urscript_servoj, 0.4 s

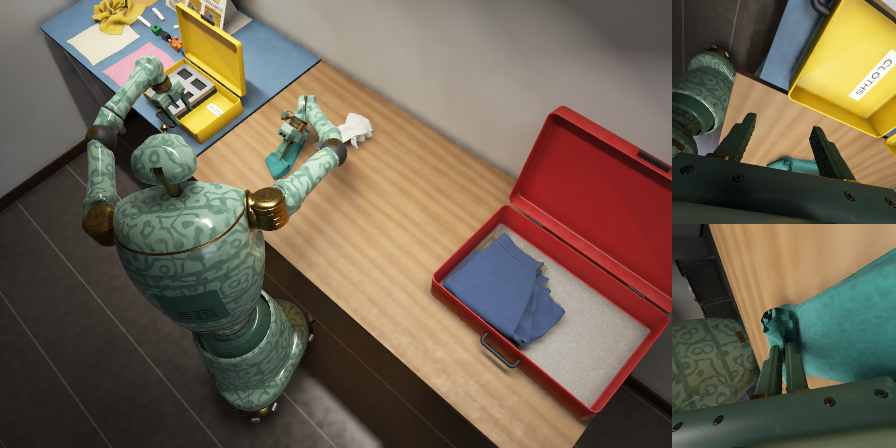R joints 88 43 -84 65 -94 127 -67, 506 -230 35, -58 58 -57, 40 -41 -82, 6. L joints 110 15 -79 53 146 -125 -41, 635 102 170, -15 -22 -96, 82 -57 0, 66. Torso joints 190. Base. Camera -707 -496 1533, 52 5 -86, -6 -99 -9
servoj([1.5326, 0.7450, -1.4641, 1.1340, -1.6333, 2.2098, -1.1705]) # right
rq_move(240) # right
servoj([1.9158, 0.2685, -1.3845, 0.9241, 2.5397, -2.1841, -0.7073]) # left
rq_move(102) # left
set_torso([0.190])
set_base([0.000, 0.000, 0.0000])

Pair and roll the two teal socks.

servoj([1.5536, 0.7159, -1.5040, 1.0871, -1.6601, 2.2491, -1.2395]) # right
rq_move(238) # right
